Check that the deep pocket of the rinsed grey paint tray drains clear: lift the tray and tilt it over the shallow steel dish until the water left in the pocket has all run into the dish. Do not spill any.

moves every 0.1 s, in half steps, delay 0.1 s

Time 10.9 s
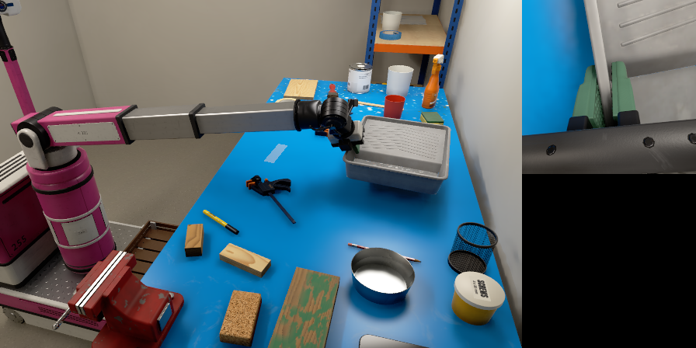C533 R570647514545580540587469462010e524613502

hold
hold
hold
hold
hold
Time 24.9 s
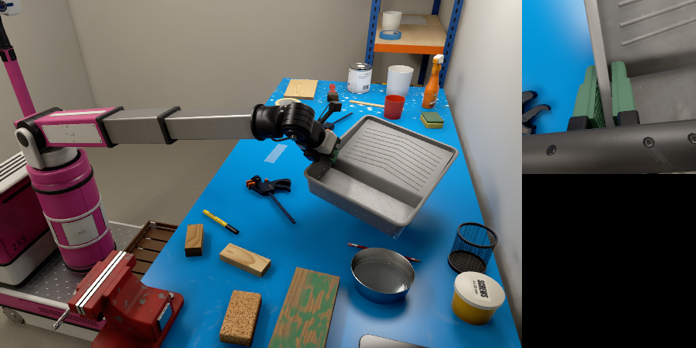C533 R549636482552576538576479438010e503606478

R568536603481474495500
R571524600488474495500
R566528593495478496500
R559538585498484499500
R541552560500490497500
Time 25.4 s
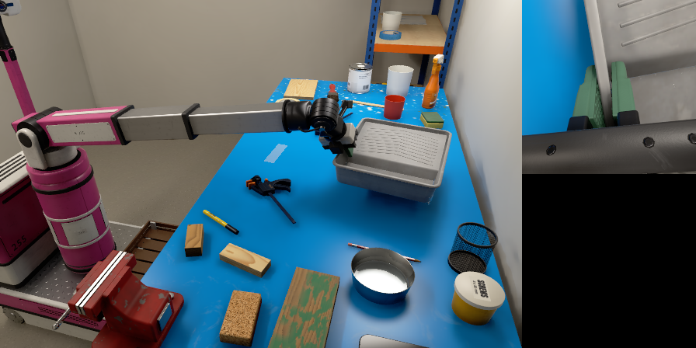C533 R566646508546580538586470459010e521613499

R523560535
R507560514
R502550504
R498532499
R500518500
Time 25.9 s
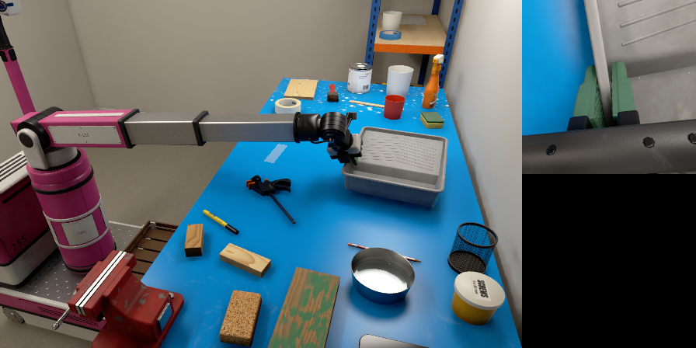C533 R570660515545580540587470461010e524626503

R500506500
hold
hold
R500498500
hold
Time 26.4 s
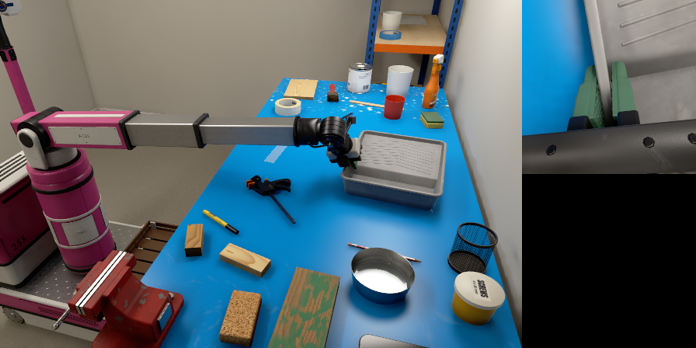C533 R570661515545580539587470461010e524626503

hold
hold
hold
hold
hold
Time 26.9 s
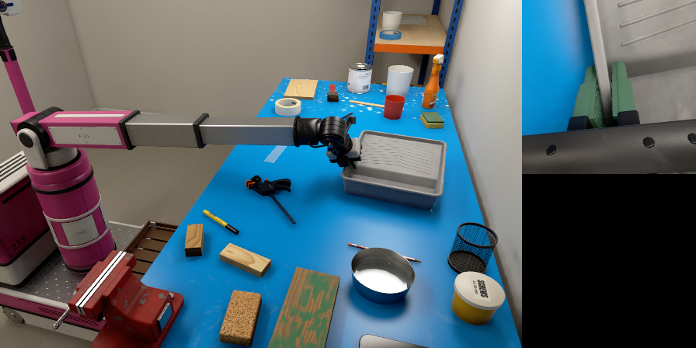C533 R570661515545580539587470461010e524626503

hold
R500498500500500500540
R500498500500500500540
R500498500500500500540
R500498500500500500527
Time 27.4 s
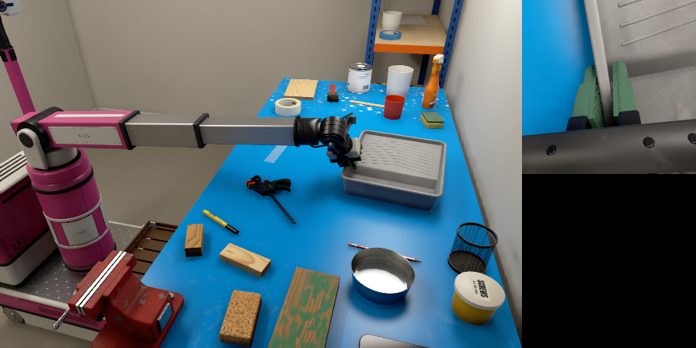C533 R570661515545580540587470461024e524626503

hold
hold
hold
hold
hold
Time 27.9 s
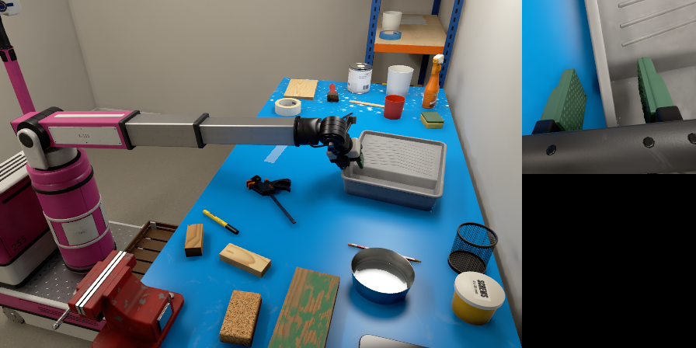C533 R570661515545580540587470461051e524626503

hold
R498498499
hold
hold
R500498497500500500540
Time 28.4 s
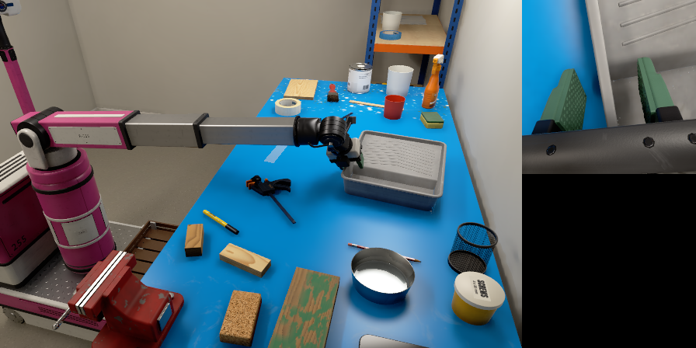C533 R570661515545580540587470461051e524626503

R497490497500500500540
R494478495500500500540
R485454493
R478432489
R470418489
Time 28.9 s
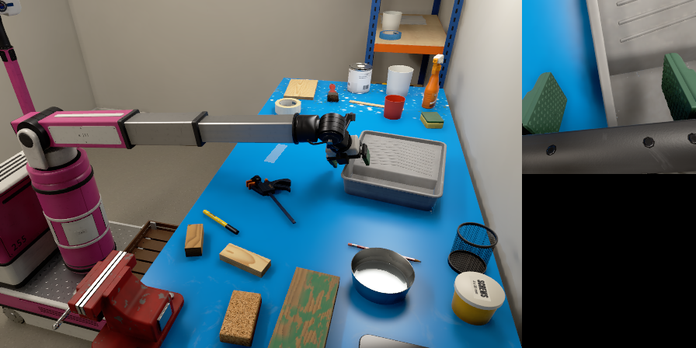C533 R568655513545580540587470461093e521619502

R470414489
R470418489
R475422490
R482442490
R488462493
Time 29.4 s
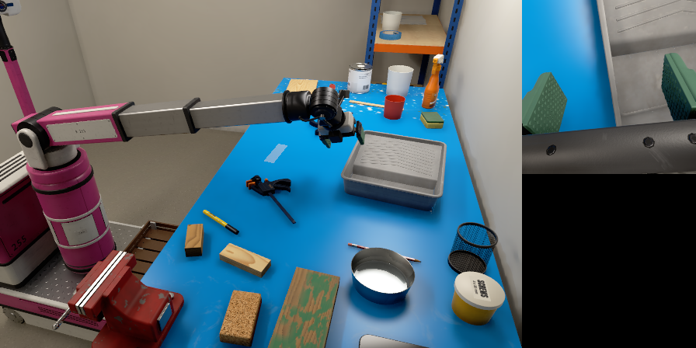C533 R561635511545580539587470461093e515601499

R494482498
R497492500
hold
hold
hold
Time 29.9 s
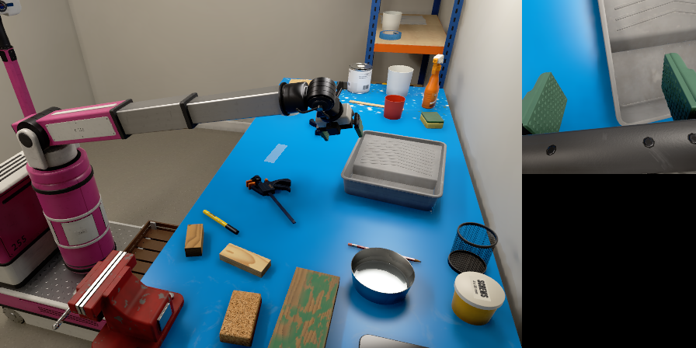C533 R560632510545580540587470461093e514599499

hold
hold
hold
hold
hold
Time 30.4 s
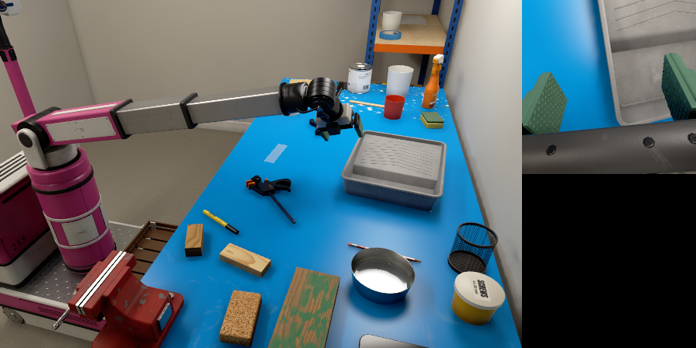C533 R560632510545580540587470461093e514599499

hold
hold
hold
hold
hold
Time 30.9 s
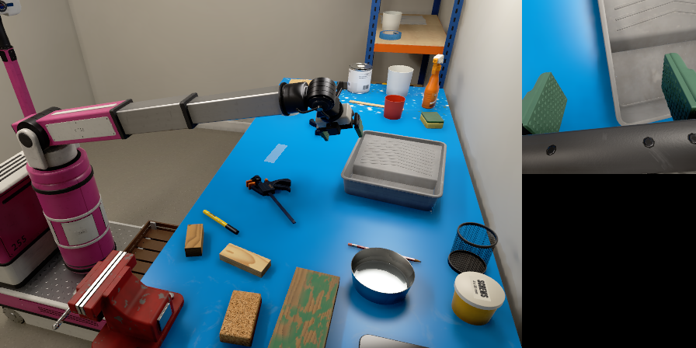C533 R560632510545580540587470461093e514599499

hold
hold
hold
hold
hold
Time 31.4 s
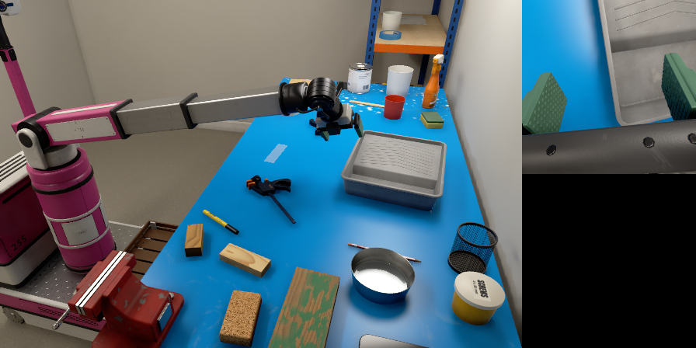C533 R560632510545580540587470461093e514599499

done
